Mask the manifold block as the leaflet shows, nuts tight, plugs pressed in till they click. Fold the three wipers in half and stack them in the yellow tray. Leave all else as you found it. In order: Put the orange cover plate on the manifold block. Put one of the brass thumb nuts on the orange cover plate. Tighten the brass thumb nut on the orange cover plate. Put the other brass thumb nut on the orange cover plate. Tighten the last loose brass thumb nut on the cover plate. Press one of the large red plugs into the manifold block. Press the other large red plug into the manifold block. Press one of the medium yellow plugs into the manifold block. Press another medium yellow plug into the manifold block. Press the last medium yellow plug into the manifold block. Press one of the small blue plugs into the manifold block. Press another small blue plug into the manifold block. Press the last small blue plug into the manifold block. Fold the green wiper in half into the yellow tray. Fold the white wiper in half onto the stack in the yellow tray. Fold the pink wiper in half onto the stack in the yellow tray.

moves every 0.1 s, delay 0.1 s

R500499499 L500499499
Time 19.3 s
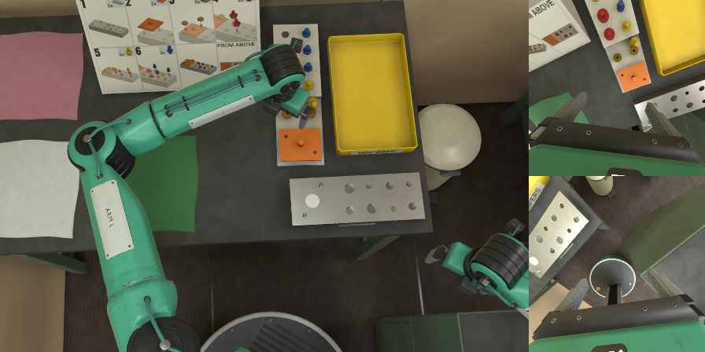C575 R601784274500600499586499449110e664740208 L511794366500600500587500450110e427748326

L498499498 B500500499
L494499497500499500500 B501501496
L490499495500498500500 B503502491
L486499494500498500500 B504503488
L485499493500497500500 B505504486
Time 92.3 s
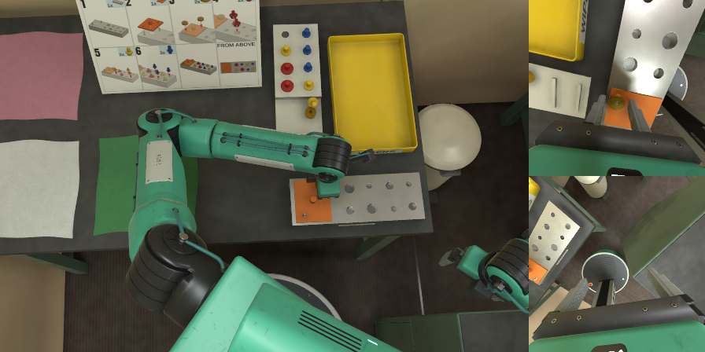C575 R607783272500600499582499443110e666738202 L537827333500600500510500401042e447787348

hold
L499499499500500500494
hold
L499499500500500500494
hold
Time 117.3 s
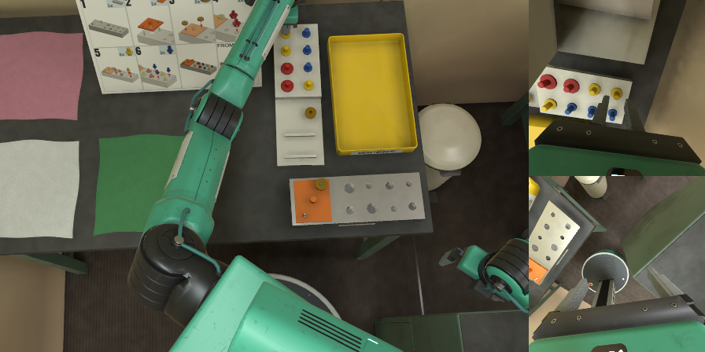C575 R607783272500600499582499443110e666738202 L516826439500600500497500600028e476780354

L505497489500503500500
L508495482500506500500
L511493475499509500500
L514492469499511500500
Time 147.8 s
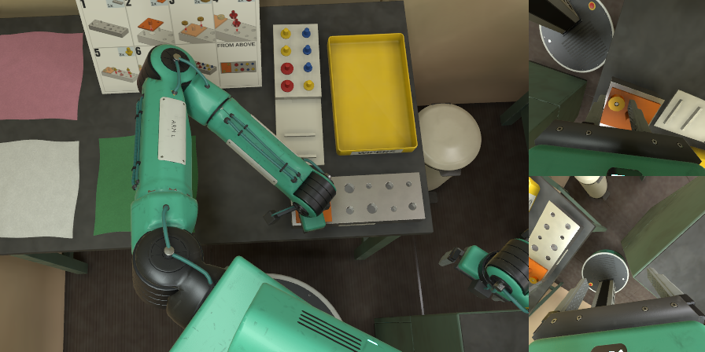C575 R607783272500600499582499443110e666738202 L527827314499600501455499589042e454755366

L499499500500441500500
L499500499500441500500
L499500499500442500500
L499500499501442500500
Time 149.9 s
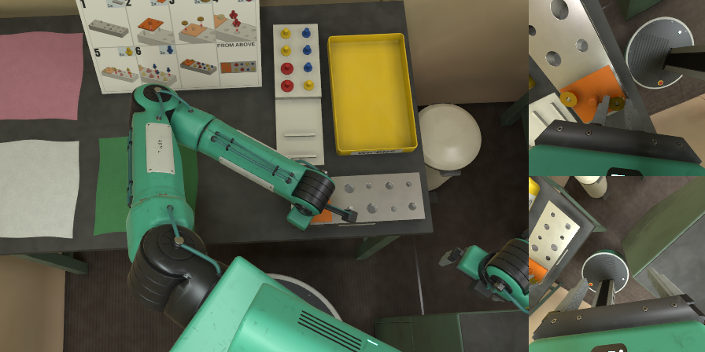C575 R607783272500600499582499443110e666738202 L527827314500600499445499416028e445774357

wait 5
L499499499
hold
hold
L499499499500509500500
L499499499500525500500
L499499499500535500500
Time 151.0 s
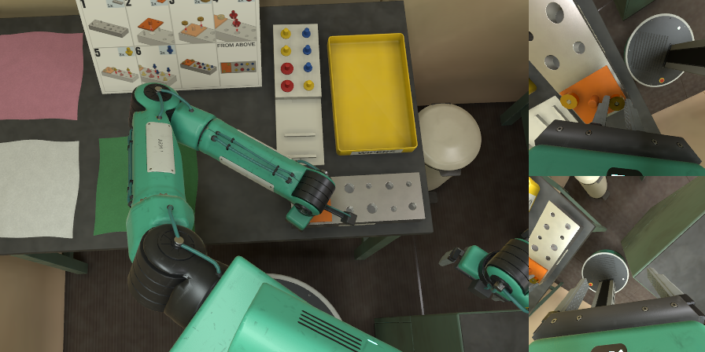C575 R607783272500600499582499443110e666738202 L527827314499600499432499427027e446772357

L500499499500539500500
L500499500500539500500
L500499500500539499500
L499499500500539499500
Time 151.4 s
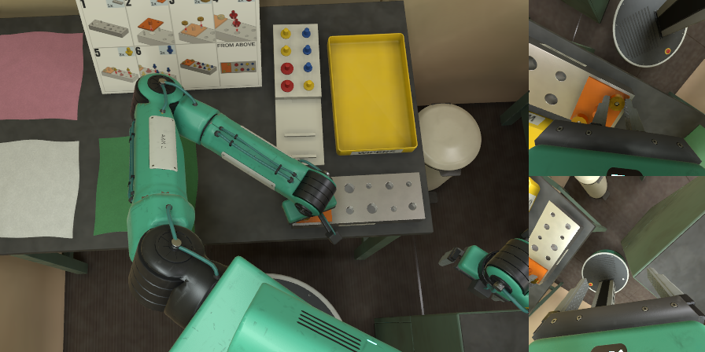C575 R607783272500600499582499443110e666738202 L527827314499600499402499478027e448767360

L499500500500539500500
L499500500500539500500
L500499499500539499500
L499499499500539499500
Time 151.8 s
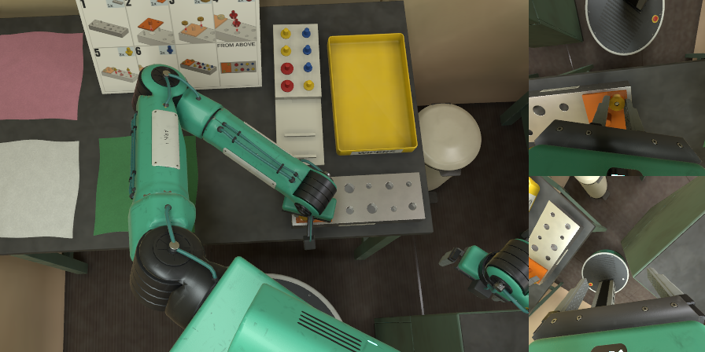C575 R607783272500600499582499443110e666738202 L527827314499600500407499537027e450762363

L499499499500539499500
L499499499500539500500
L499499499500539500500
L499499499500539500500
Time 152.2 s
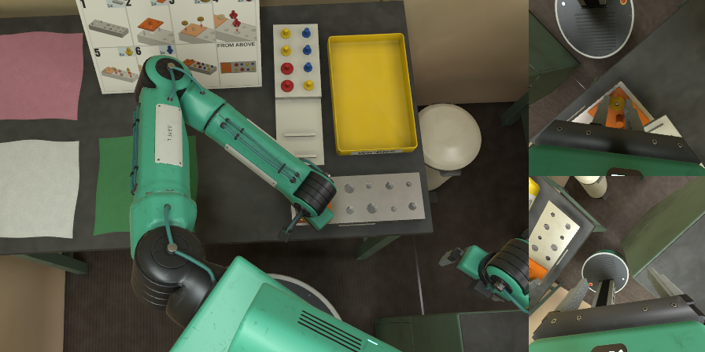C575 R607783272500600499582499443110e666738202 L527827314499600500444499583027e453757365

L499499499500539500500
L499499499500539500500
L499499499500539499500
L499499499500539499500
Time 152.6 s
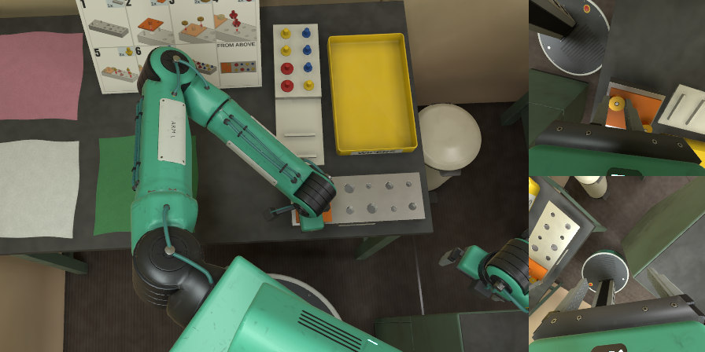C575 R607783272500600499582499443110e666738202 L527827314500600501500499600027e455752367

L499499499500539500500
L499499499500539500500
L499499499500530500500
L499499499500515500500
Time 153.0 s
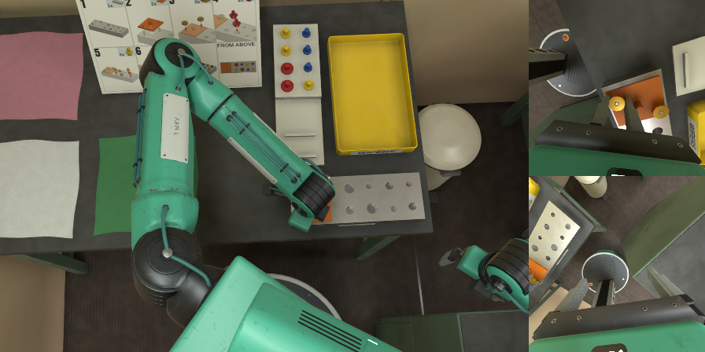C575 R607783272500600499582499443110e666738202 L527827314500600501552499586027e457747368

hold
hold
L499499499500500500515
hold
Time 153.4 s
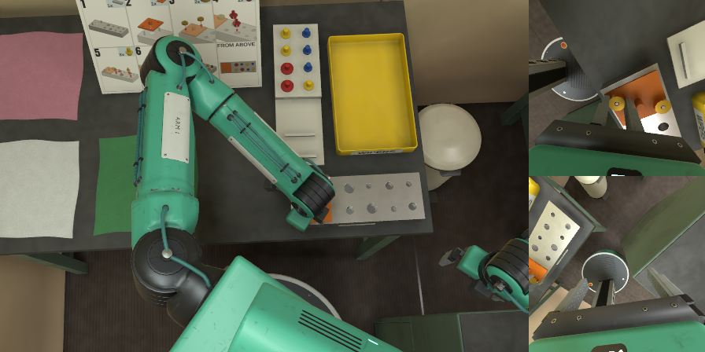C575 R607783272500600499582499443110e666738202 L527827314500600501555499583030e458747369

hold
hold
hold
L500500500500487500500
L499500500500463500500
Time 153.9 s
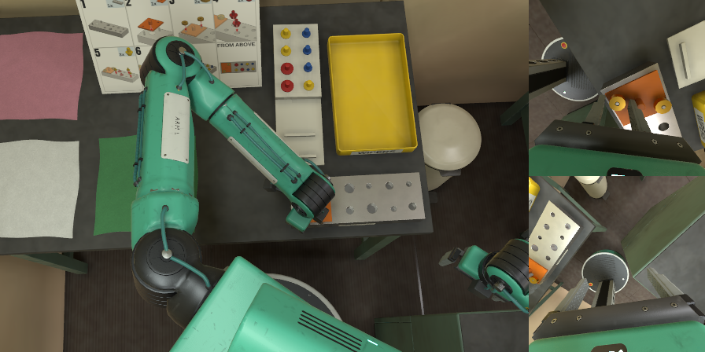C575 R607783272500600499582499443110e666738202 L527827314500600501553499585042e457748368

L499499500500446500500
L499499499500441500500
L499500499501441500500
L498500500501442500500
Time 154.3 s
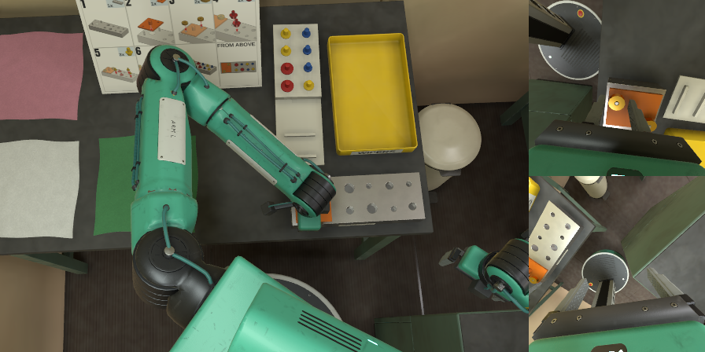C575 R607783272500600499582499443110e666738202 L527827314499600501476499597042e453756366

L499500499500442500500
L499499499500441500500
L500499499500441500500
L500500499500441500500
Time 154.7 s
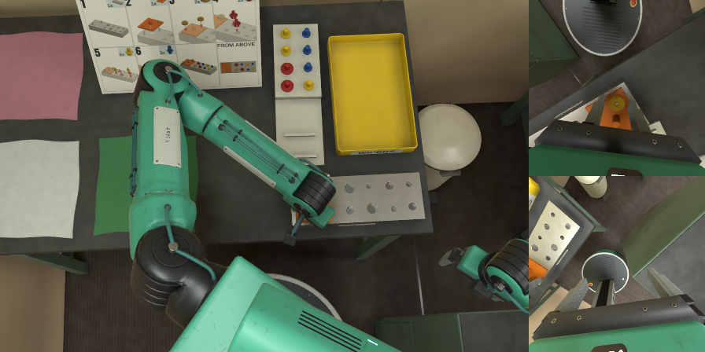C575 R607783272500600499582499443110e666738202 L527827314499600500409499542042e449764362

L499500500500441500500
L499499500500441500500
L499499499500441500500
L500500499500441501500
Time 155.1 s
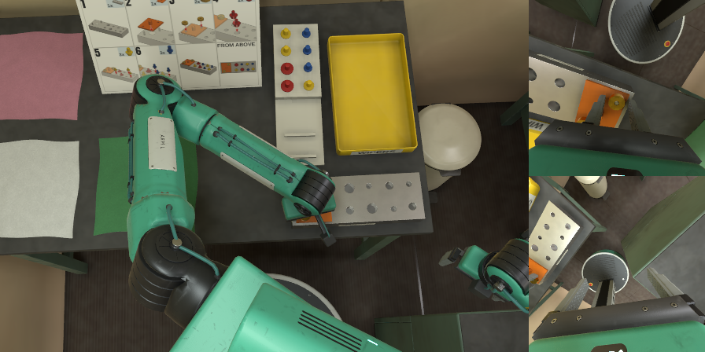C575 R607783272500600499582499443110e666738202 L527827314500600499411499455042e446772358

L500500499500455501500
L500500499501479500500
hold
L499499499500500500500
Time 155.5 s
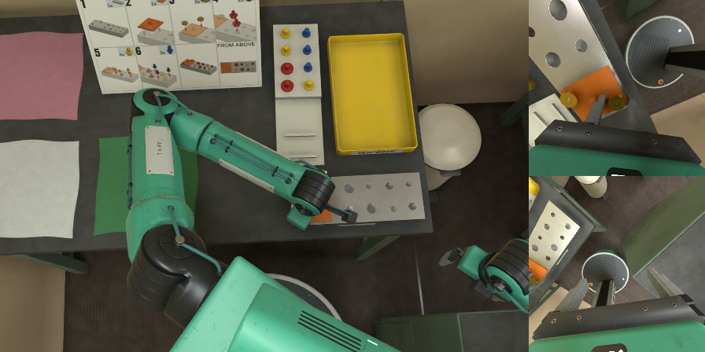C575 R607783272500600499582499443110e666738202 L527827314500600499445499416042e445776355

hold
hold
hold
L499500499500500500494
hold
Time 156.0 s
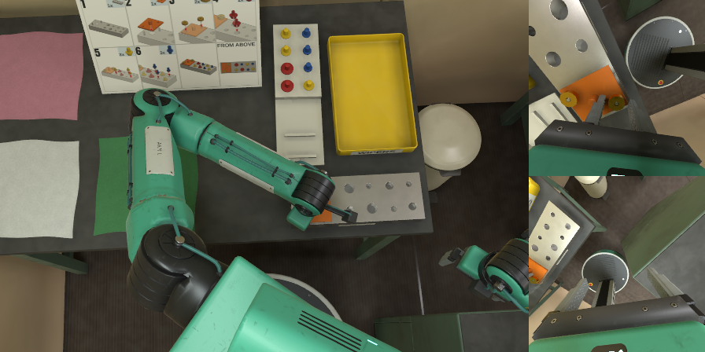C575 R607783272500600499582499443110e666738202 L527827314500600499445499416036e445776355

L499499500500500500494
hold
L499499499500500500494
L499500499
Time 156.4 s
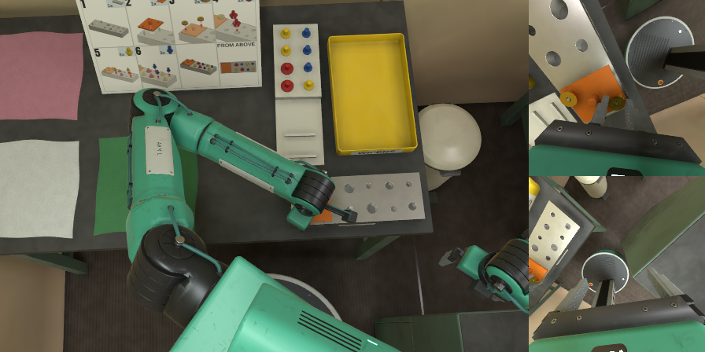C575 R607783272500600499582499443110e666738202 L527827314499600499445499416027e445776355

L499500499500500500494
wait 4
L500499499
hold
hold
L499499499500509500500
L499499499500525500500
L499499499500536500500
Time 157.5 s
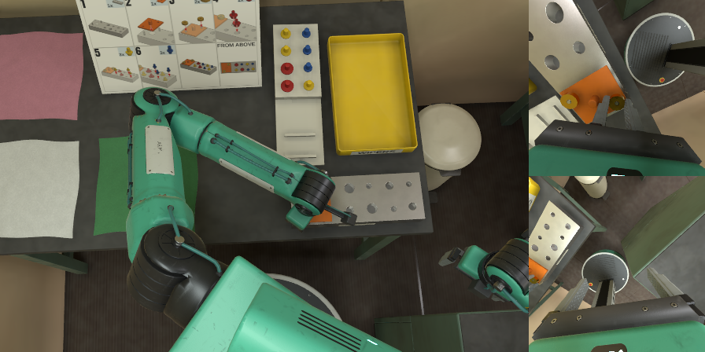C575 R607783272500600499582499443110e666738202 L527827314499600499431499427027e445775356

L499499499500539500500
L500499499500539499500
L500499499500539499500
L500499499500539500500
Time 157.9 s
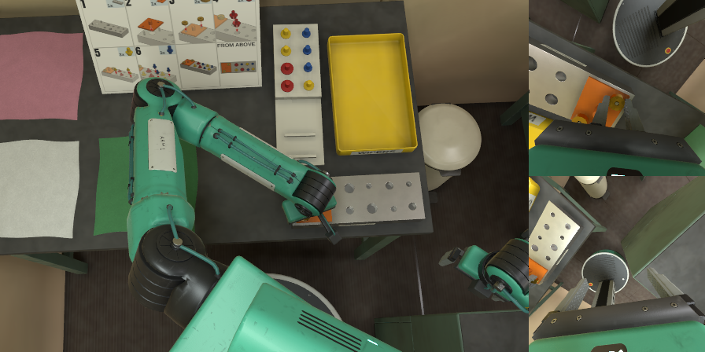C575 R607783272500600499582499443110e666738202 L527827314499600500402499479027e447769359

L499499500500539500500
L499499500500539499500
L499499500500539499500
L499499500500539500500
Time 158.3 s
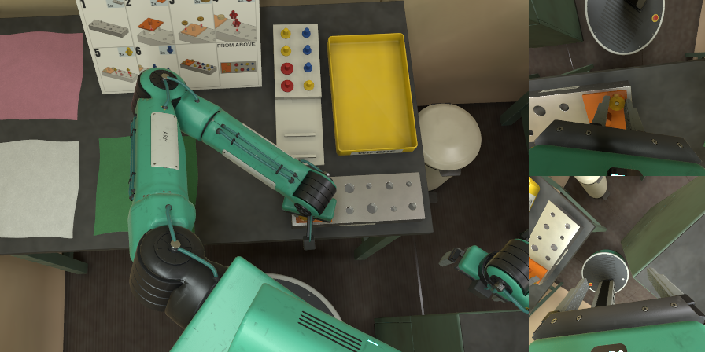C575 R607783272500600499582499443110e666738202 L527827314499600500407499537027e449764362

L499499499500539500500
L499500499500539500500
L499500499500539500500
L499500499500539499500
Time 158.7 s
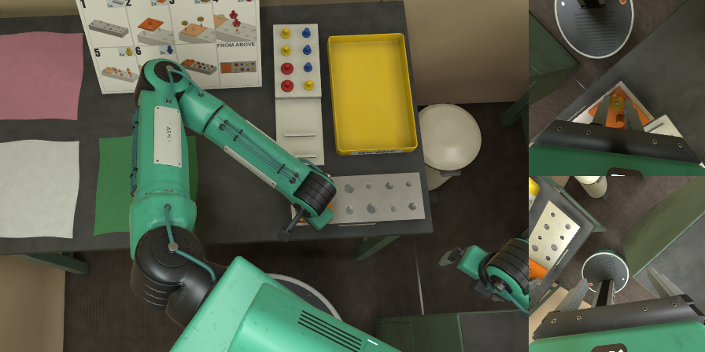C575 R607783272500600499582499443110e666738202 L527827314499600501444499583027e452759364

L499499499500539499500
L499499499500539500500
L499499499500539500500
L499499499500539500500
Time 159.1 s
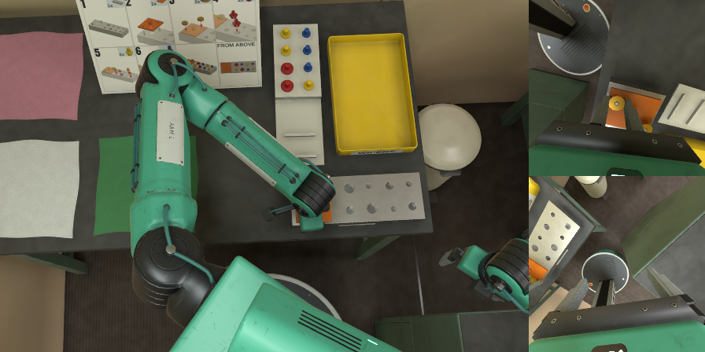C575 R607784272500600499582499443110e666738202 L527827314500600501501499600027e454754366

L499499499500539500500
L499499499500539500500
L499499499500530500500
L499499500500514500500
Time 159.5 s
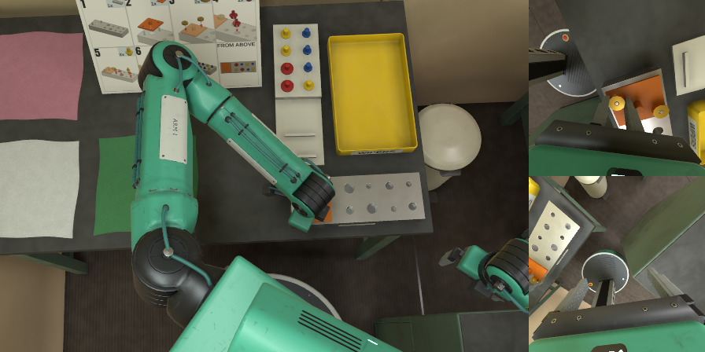C575 R607783272500600499582499443110e666738202 L527827314500600501552499585027e456749368

hold
hold
L499499499500500500515
hold
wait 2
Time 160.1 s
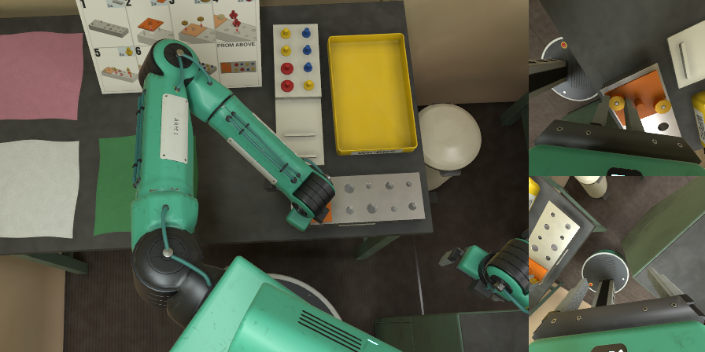C575 R607783272500600499582499443110e666738202 L527827314500600501555499584027e457749368

hold
hold
hold
hold
L499500500500487500500
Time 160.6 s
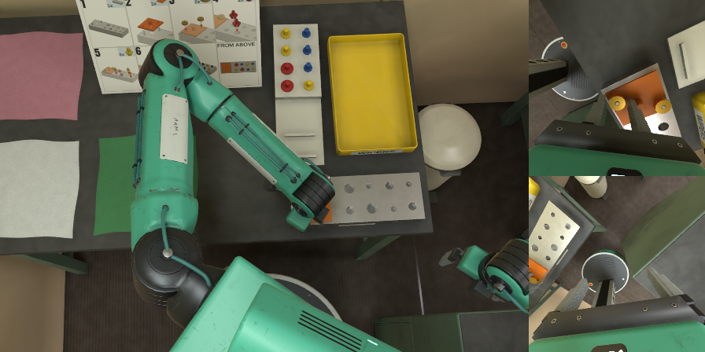C575 R607783272500600499582499443110e666738202 L527827314500600501555499584042e457749368

L499500500500463500500
L499499500500446500500
L499499499500442500500
L499500499501441500500
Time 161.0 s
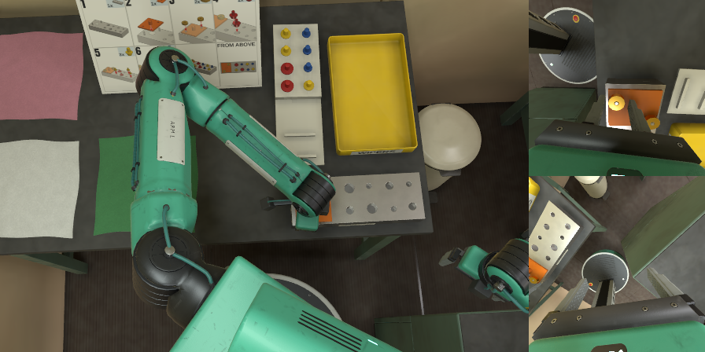C575 R607783272500600499582499443110e666738202 L527827314500600500488500599042e453755366

L499500499501441500500
L500500499500441500500
L500500499500441500500
L499499500500441500500
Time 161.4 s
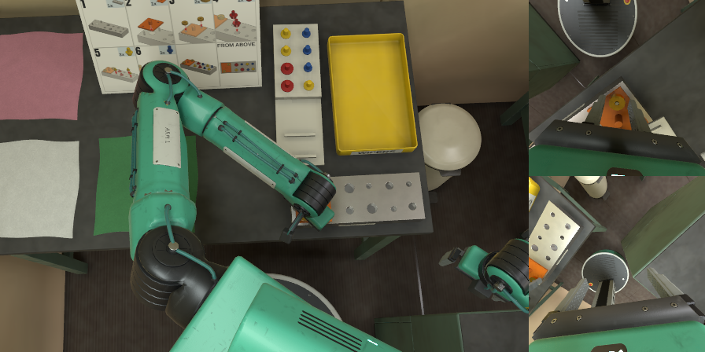C575 R607783272500600499582499443110e666738202 L527827314499600500414499552042e450764362

L499499500500441500500
L499500499500442500500
L499500499501442500500
L499499499500441500500
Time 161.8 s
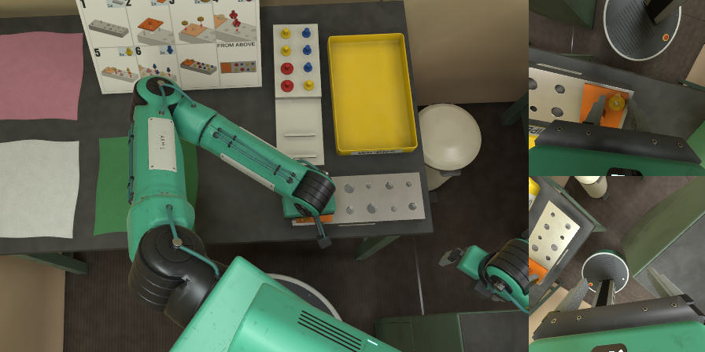C575 R607783272500600499582499443110e666738202 L527827314499600500406499466042e446772358

L500499498500441500500
L500500499500455501500
L499500500500479500500
L499499500500495500500
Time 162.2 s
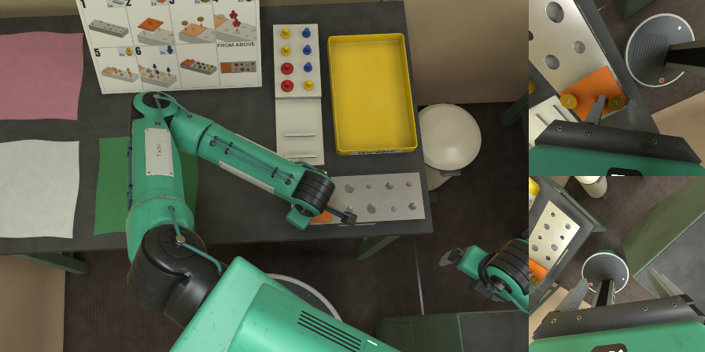C575 R607783272500600499582499443110e666738202 L527827314500600499445499417042e444778354

L500499499
hold
hold
hold
L499500499500500500494
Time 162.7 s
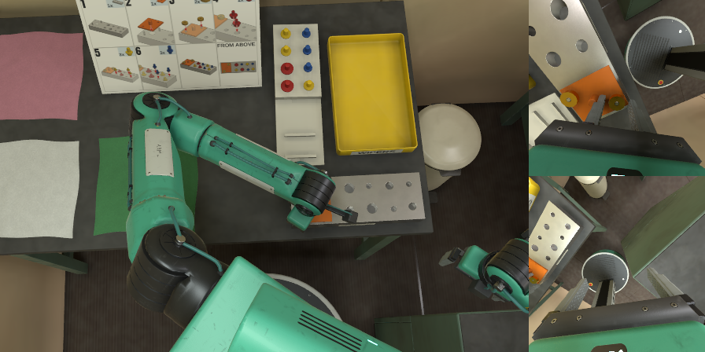C575 R607783272500600499582499443110e666738202 L527827314499600499445499416042e444778354

hold
L499499499500500500494
hold
L499499500500500499494
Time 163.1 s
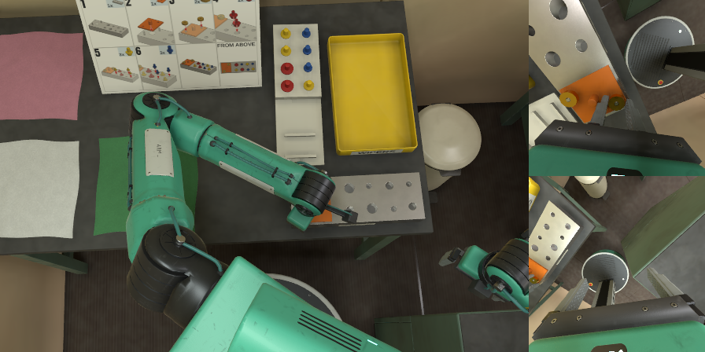C575 R607783272500600499582499443110e666738202 L527827314499600499445499416031e445778354

hold
L499500499500500500494
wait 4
L499499499
hold
hold
L499499499500509500500
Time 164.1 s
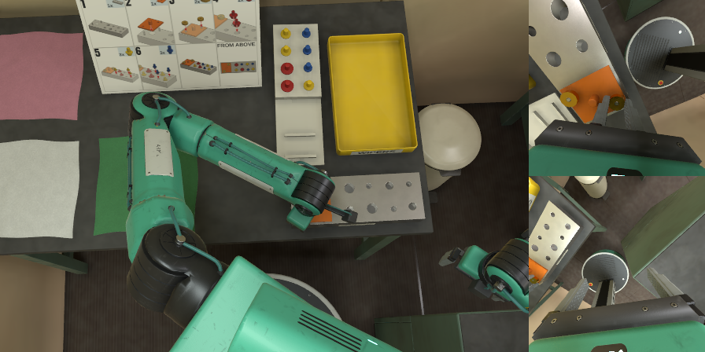C575 R607784272500600499582499443110e666738202 L527827314500600499445499416027e444778354

L499499499501525500500
L499499500501535500500
L499499500500539500500
L499499500500539500500
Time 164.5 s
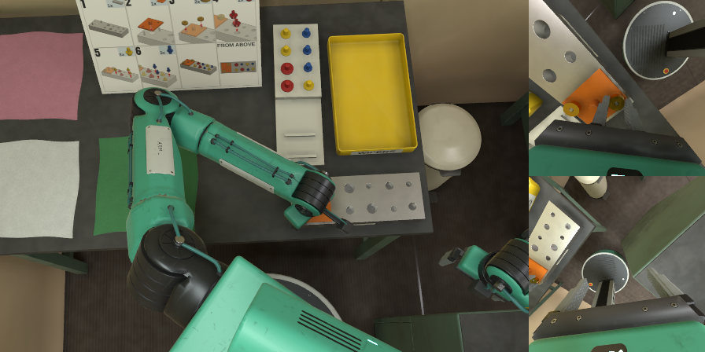C575 R607783272500600499582499443110e666738202 L527827314499600500417499444027e446774357

L499499500500539500500
L499499500500539500500
L499499500500539500500
L499499500500539500500
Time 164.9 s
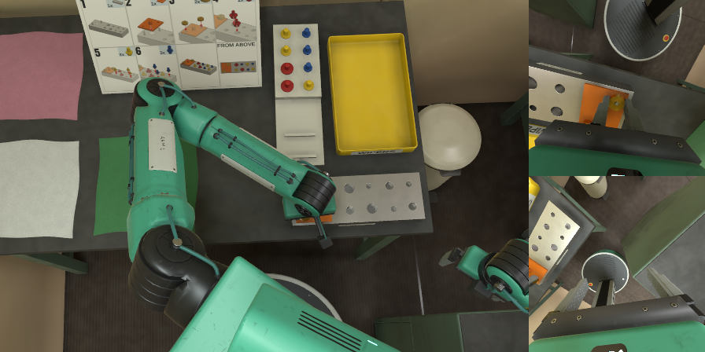C575 R607783272500600499582499443110e666738202 L527827314499600500400499501027e448769360

L499499500500539500500
L499499499500539499500
L499499499500539499500
L499499499500539500500
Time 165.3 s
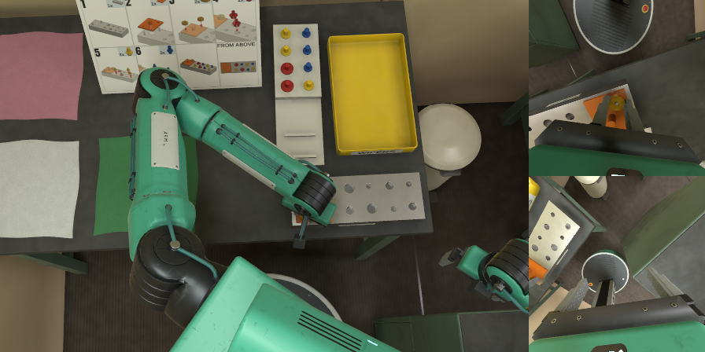C575 R607783272500600499582499443110e666738202 L527827314499600500418499557027e450763362

L499500499500539500500
L499500499500539500500
L499500499500539500500
L499499499500539500500
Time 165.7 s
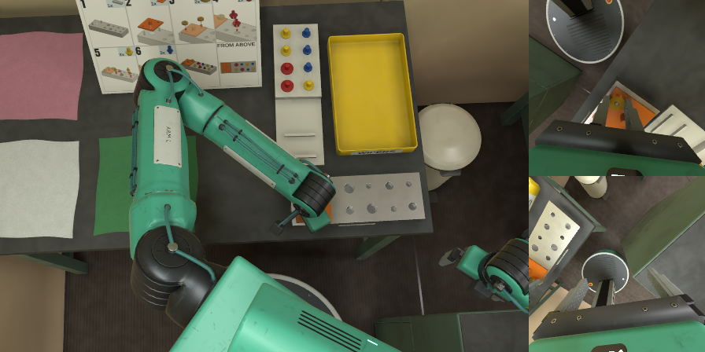C575 R607783272500600499582499443110e666738202 L527827314499600501464499593027e452758365

L499499499500539500500
L499499499500539500500
L499499499500539500500
L499499499500538500500
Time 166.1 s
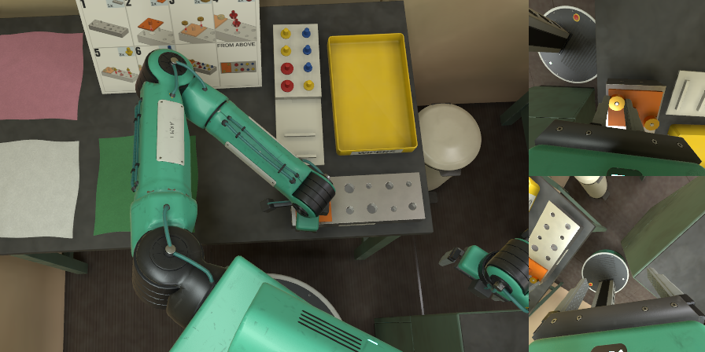C575 R607783272500600499582499443110e666738202 L527827314500600501522499598028e454753367

L499499499500531500494
L499499499500517500500
hold
hold
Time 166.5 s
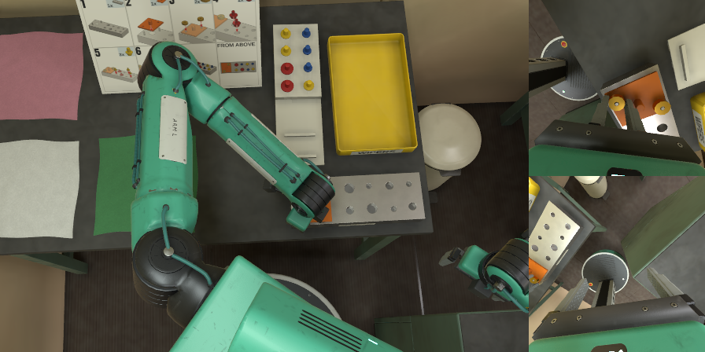C575 R607783272500600499582499443110e666738202 L527827314500600501555499584029e456750368

hold
hold
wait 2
L499499499500500500513
hold
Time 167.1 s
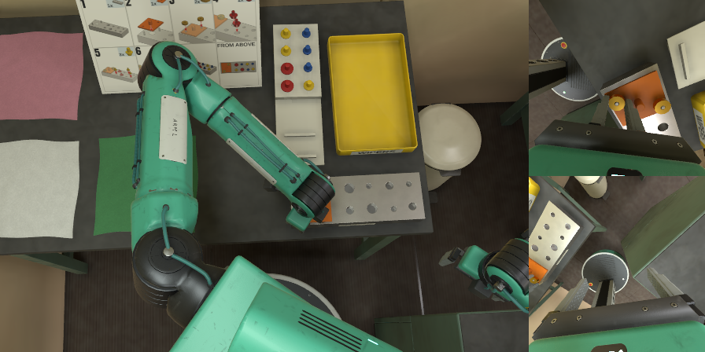C575 R607783272500600499582499443110e666738202 L527827314500600501555499584042e456750368

hold
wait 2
L500500500500491500500
L500500500500468500500
L499499499500449500500
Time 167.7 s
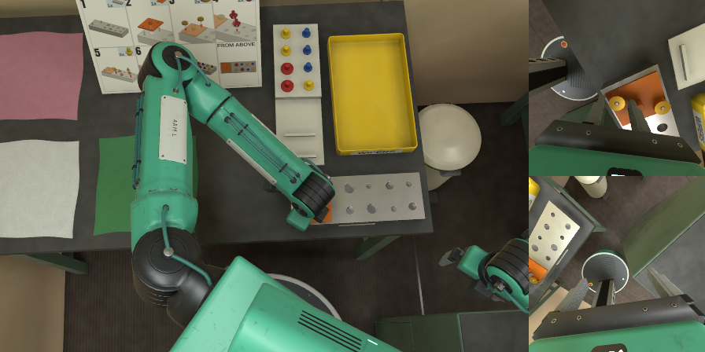C575 R607783272500600499582499443110e666738202 L527827314500600501544499590042e455752367

L499499499500442500500
L499500499501441500500
L499500499501441500500
L500499500500441500500
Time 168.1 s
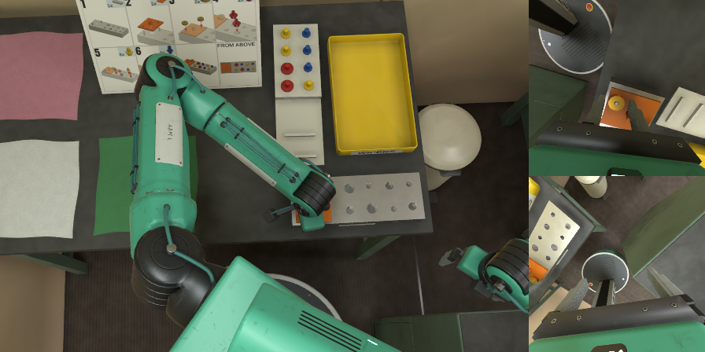C575 R607783272500600499582499443110e666738202 L527827314499600501459499591042e451761364

L500499500500441500500
L499500499500441500500
L499500499501441500500
L499499499501442500500
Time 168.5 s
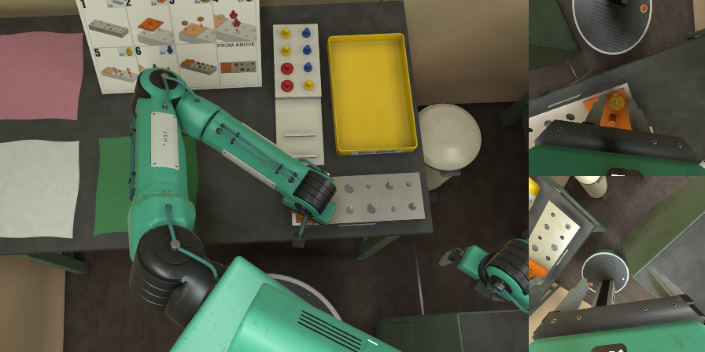C575 R607783272500600499582499443110e666738202 L527827314499600499403499525042e448769360

L500499499500442500500
L500500499500441500500
L499500499500441500500
L499499499500450500500
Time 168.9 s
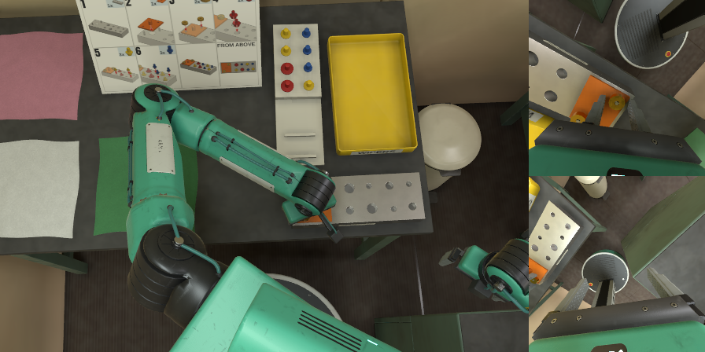C575 R607783272500600499582499443110e666738202 L527827314499600499420499440042e444777354

L500499499500474500500
L500500499500493500500
hold
hold
